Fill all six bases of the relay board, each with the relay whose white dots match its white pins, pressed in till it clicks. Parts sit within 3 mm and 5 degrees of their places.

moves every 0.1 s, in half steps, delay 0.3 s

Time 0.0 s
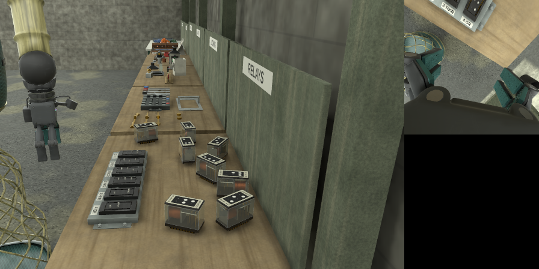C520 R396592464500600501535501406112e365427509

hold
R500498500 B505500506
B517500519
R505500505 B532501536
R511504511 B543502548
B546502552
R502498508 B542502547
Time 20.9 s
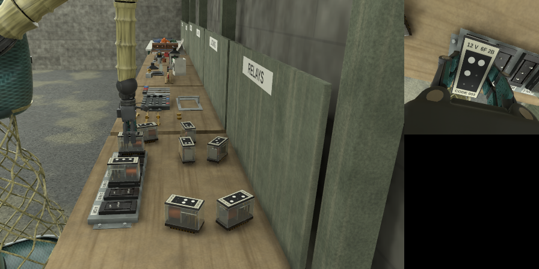C520 R422630596500600500510500401056e419452587

R498532500e528538470
R498540500e533546464
R498542500e531546466
Re528544470
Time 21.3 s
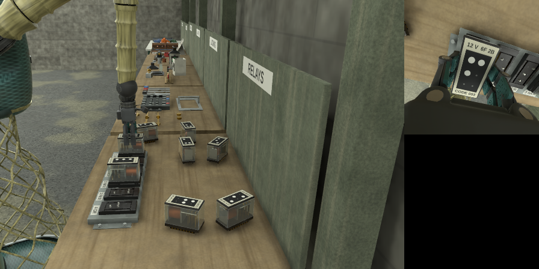C520 R422632596501600500510500401056e422455585

Re523540482
hold
hold
R500522500
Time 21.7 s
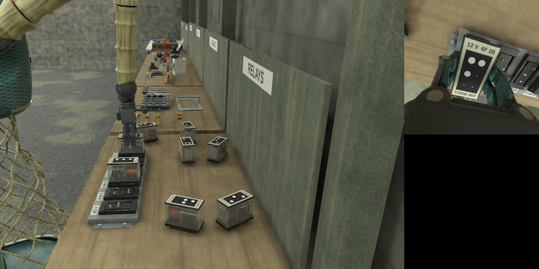C520 R422633596502600500510500400056e423455583

R500510500
R500498500
R500492500
R498490500
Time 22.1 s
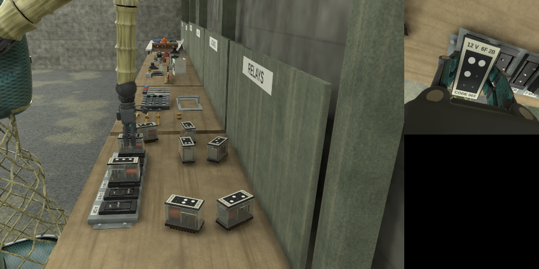C520 R422633596502600500510500400056e423455583

hold
hold
R498492500500498502512
hold
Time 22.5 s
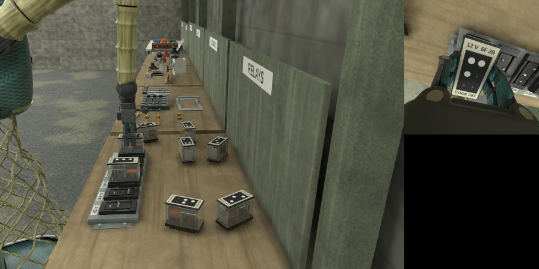C520 R422632596501600500510500400056e422455583

hold
R498498500498500500500
R500490500
R500468500
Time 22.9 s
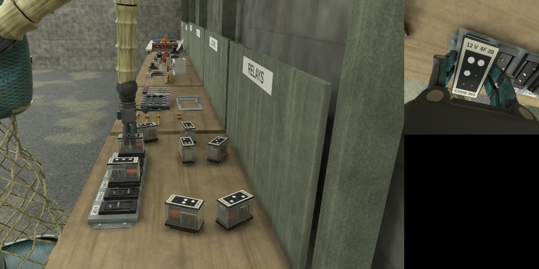C520 R422631596500600501510501401068e422454584

R506446500500504500512
R514438503500514500500
R538450503500532500500e427468619
R570476503500554500500e437510650
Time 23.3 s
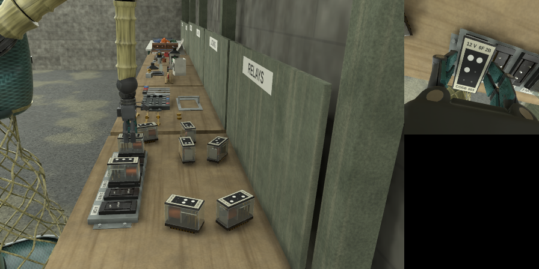C520 R422627595500600500510500400071e418450588

R598494507500570500500e450548655
R612500506500580500500e466570636
R614500505500582500500e482578605
R612500502500584498500
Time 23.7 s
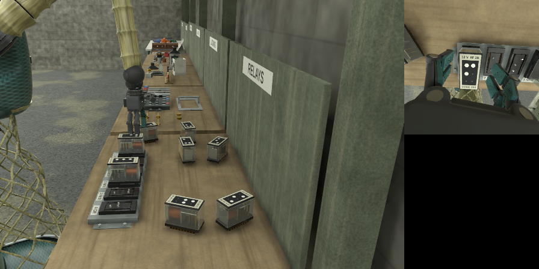C520 R433618596500600501480501402080e405444610

R614500503498586498500
R614504503500584498500
R608508504500574498500e522576526
R596512501500556498500e527570512
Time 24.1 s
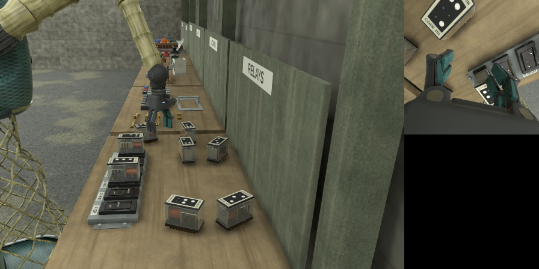C520 R461618597499600500421500438080e400465637

R572518501500536498500
R540526499
R516526497500504498500
hold
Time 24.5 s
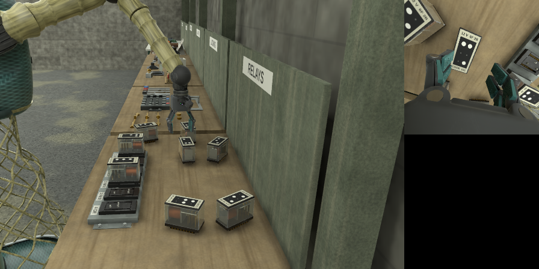C520 R479620598499600500403499474080e404477641

R500502500
hold
R498500500
hold
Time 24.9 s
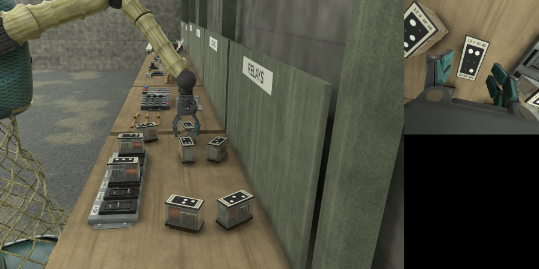C520 R483624598500600500402499478080e408482640

R500504500
R500516500
R502532500
R502550500e516536497
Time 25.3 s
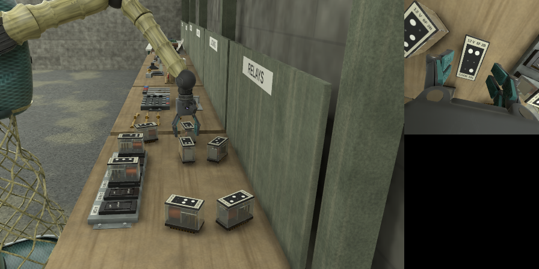C520 R483624598500600500402500478080e408482640

R502560500e518544497
R500550500e516536495
R500532500e510520495
R498514500e504506496
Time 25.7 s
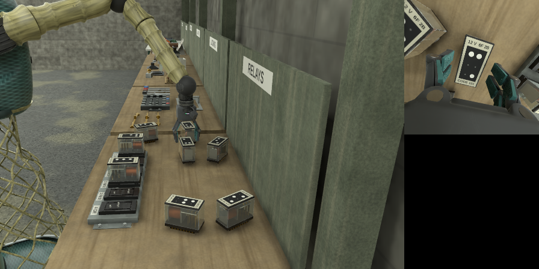C520 R483634598499600500402499478080e411489639

Re502506500
hold
R500500500500500500465
R500500500
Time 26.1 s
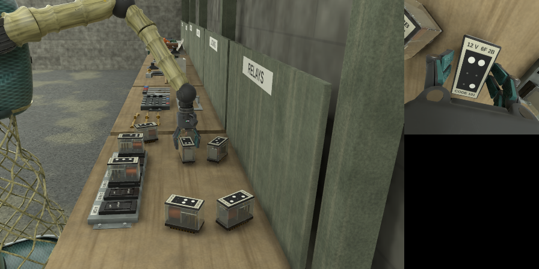C520 R484638598500600500402500478080e413492638

hold
hold
hold
hold
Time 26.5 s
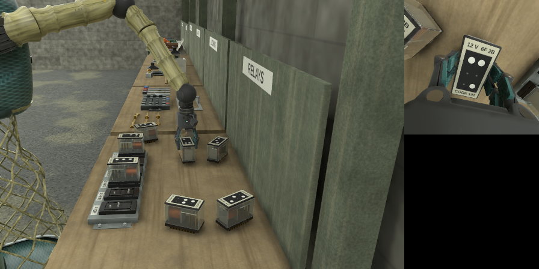C520 R484638598500600500402500478056e413493638

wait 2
R498474498
R496448494
R489416483500492500500e478436498
R478396468500484500500e475420492
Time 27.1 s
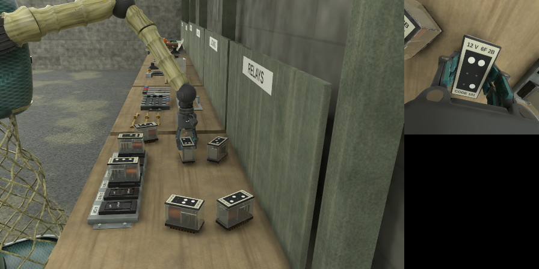C520 R484639598500600500402500478056e413492638

R468394447500472500500e478408476
R459408431500460500500e487406457
R452426416500454500500e494410443
R447438408500452502500
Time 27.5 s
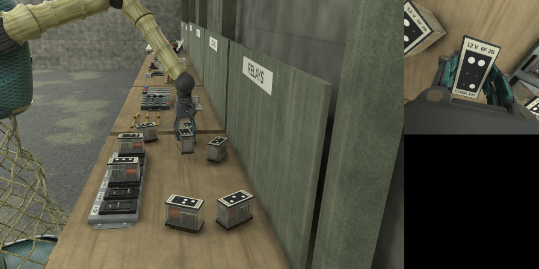C520 R481624594500600500404500472056e409480638

R443452403500452502500
R439462399498452500500
R437476397500452500500e512436399
R438484395500452502500
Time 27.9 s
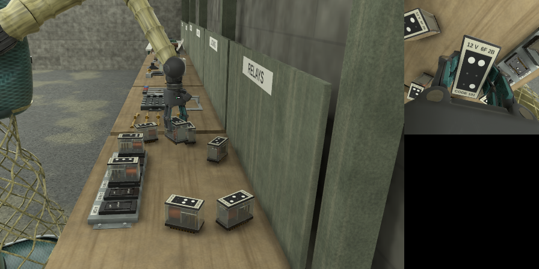C520 R472607577500600501417501444056e407460626

R438492395498452502500
R438496395498452500500
R438498395500452500500
R438496395500452500500e499466358
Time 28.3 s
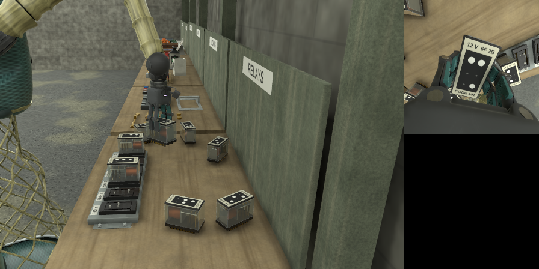C520 R459602556500600501443501418056e409446604

R436496395500452500500
R437498399498454500500
R445500410498460500500
R454508422498470502500
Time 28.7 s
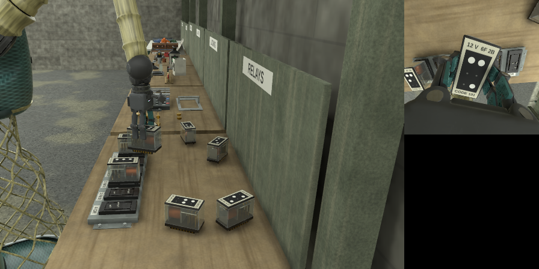C520 R444602531501600501480501402056e409434564

R466538443498480502500
R479572464500488500500
R490588479500494500500
R493586487
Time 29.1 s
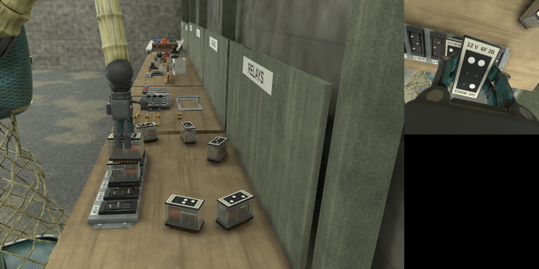C520 R434603514500600501505501400056e407432545

R496566496
R496542502
R496514506
hold
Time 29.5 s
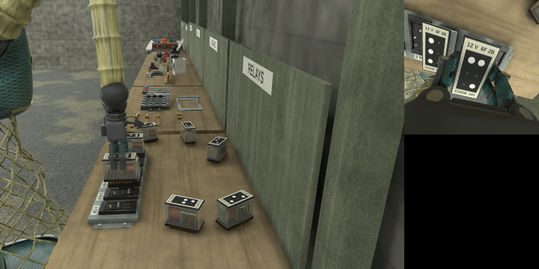C520 R431620508500600501511501401056e413445527

R496494506
hold
R498496504
hold
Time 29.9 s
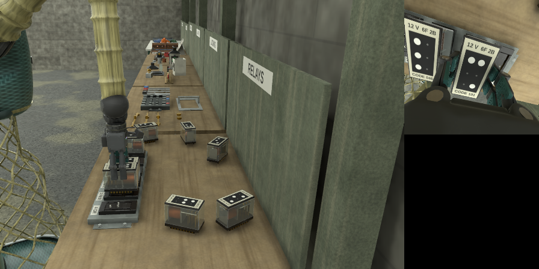C520 R431627508500600501510501401056e415449522

R500500500
R500508498
R500516498
R500516500
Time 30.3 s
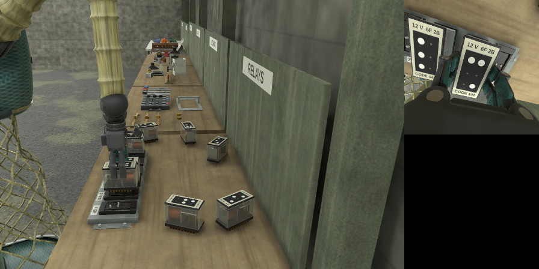C520 R431626509500600501510501401056e415450522

R498514502
R498514504
R498520504
R498520502
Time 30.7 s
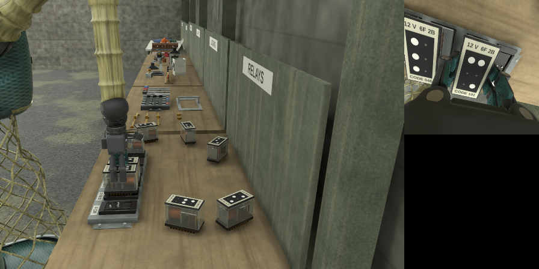C520 R431630508500600501510501401056e416453520

R498526502
R498536502
R498542502
hold
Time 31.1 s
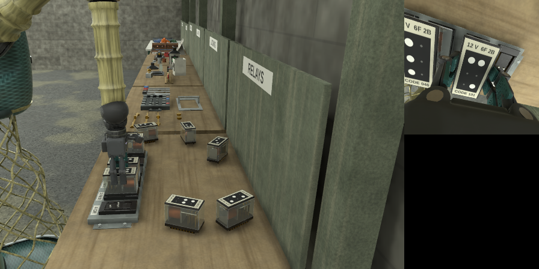C520 R431632508500600501510501401056e418455519

hold
hold
hold
R500522502
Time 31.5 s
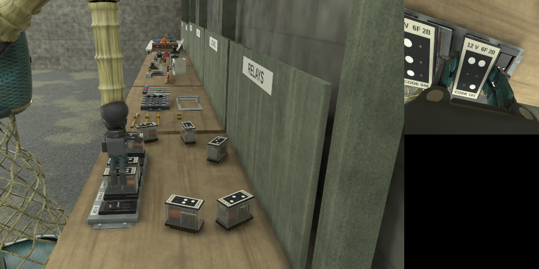C520 R431632508501600499510499400056e418456518

R500508502
R500498502
R500490502
hold
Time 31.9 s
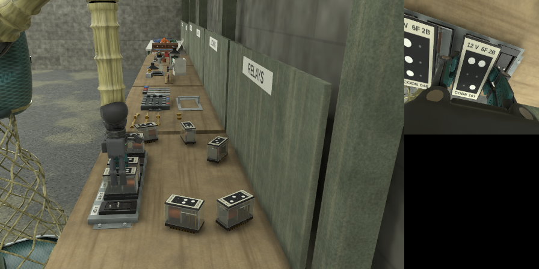C520 R431633508501600500510500400056e418456518

R500488502
hold
hold
R500492502502498500512
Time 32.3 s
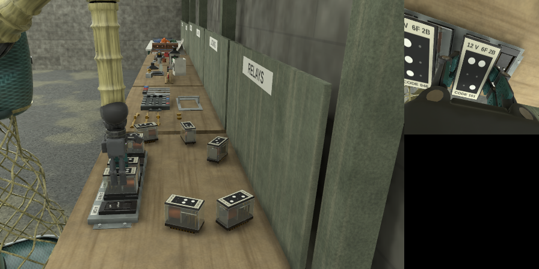C520 R431633508501600500510500400056e417455518

hold
hold
hold
R498488500
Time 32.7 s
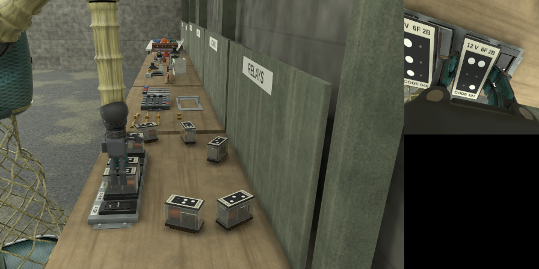C520 R431632508501600501510501401067e417455517

R500464500
R504444498500502500512e488454551
R512436495498504500500e489454565
R536448481498510502500e499472562
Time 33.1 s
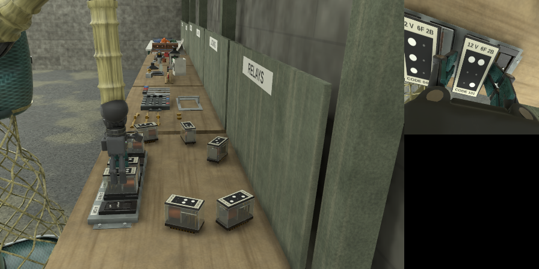C520 R431630508501600501511501401068e416454518

R565474461500516502500e522508556
R591496441500520500500e538536551
R606504430500524500500e545550545
R606502428500524500500
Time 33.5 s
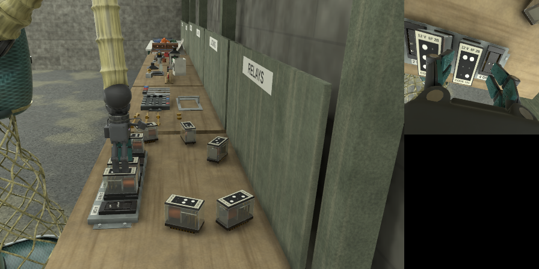C520 R439618504500600500504500400080e416446532

R605496434498524500500
R601496435498524498500
R603496436498524498500
R599502437498522498500e538580499
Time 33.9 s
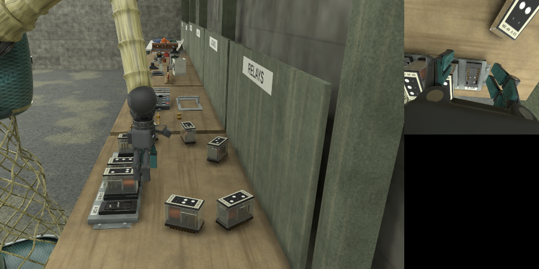C520 R462619488499600501486501401080e425458540

R591510443498516498500e533578492
R568520453500510498500e523566482
R536530471e514546479
R513526487e505524484
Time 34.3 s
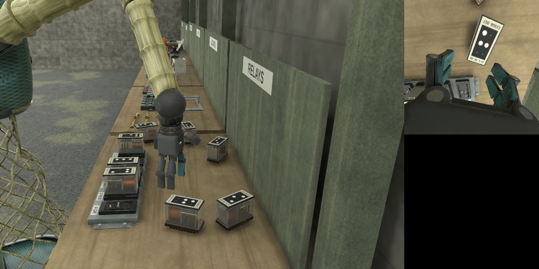C520 R481618477499600500472500404080e431470542

R500510500498500498500e503510492
hold
hold
hold
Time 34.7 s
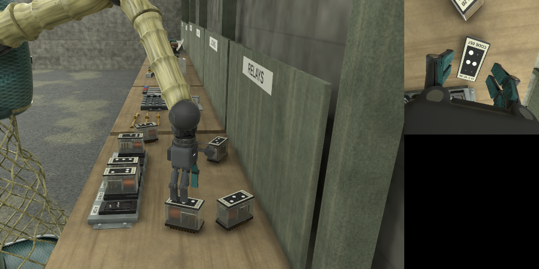C520 R489625470499600501469500405080e435481539

hold
hold
R493496510
R493496510
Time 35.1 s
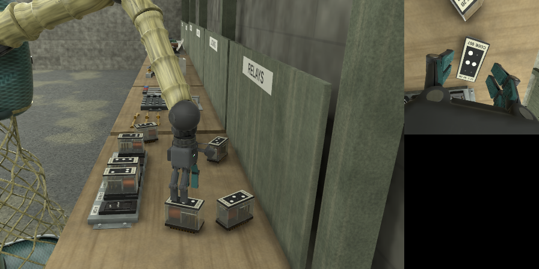C520 R488624471500600500469500405080e434478541

R493496508
hold
R500502502
hold
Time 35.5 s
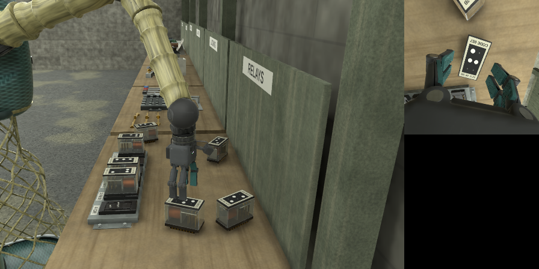C520 R487623472500600500469500405080e434476542

hold
hold
hold
hold
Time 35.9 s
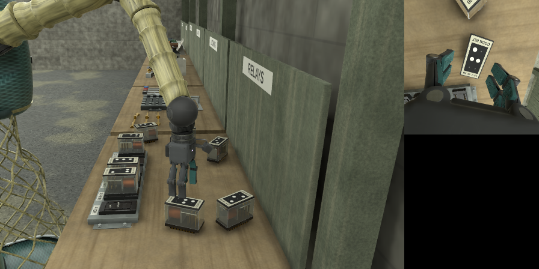C520 R487622473500600499469499405080e435478540

hold
hold
R496510504
R496528504
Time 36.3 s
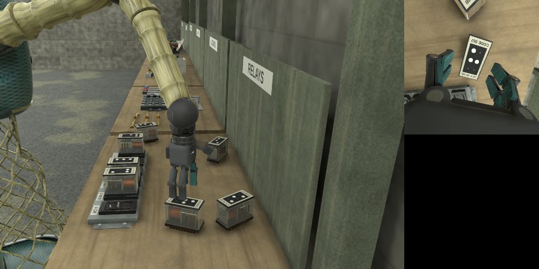C520 R488624472500600500469500405080e435480539

R496546504
R500556504
R500548502
R498532500
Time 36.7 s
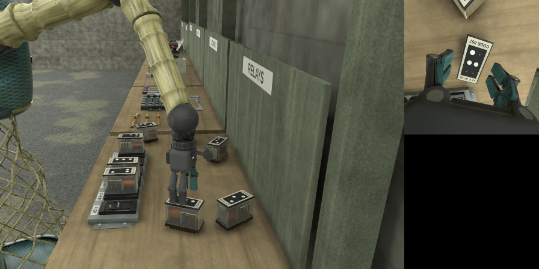C520 R488630472500600500469500405080e436483538

R498514500
hold
hold
R498500502500500500465
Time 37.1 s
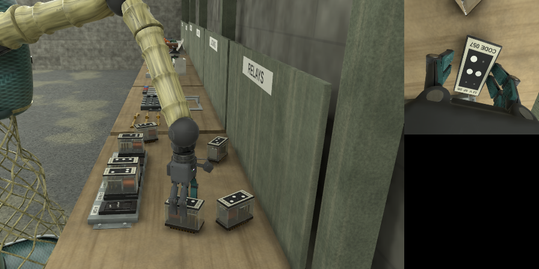C520 R488637472500600500469500405080e437489536

hold
hold
hold
hold
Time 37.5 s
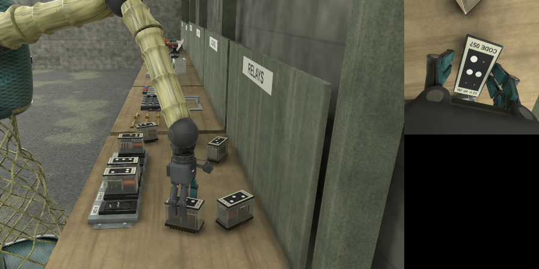C520 R487638472500600500469500405062e437489536

hold
hold
hold
hold
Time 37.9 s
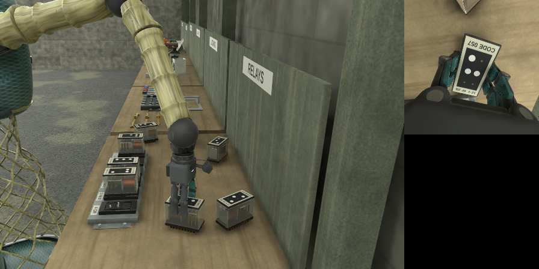C520 R487638472500600500469500405056e437490535

R496478502e497484510
R490454503500506500500e493464518
R475434510500530498500e491448533
R457426517500556500500
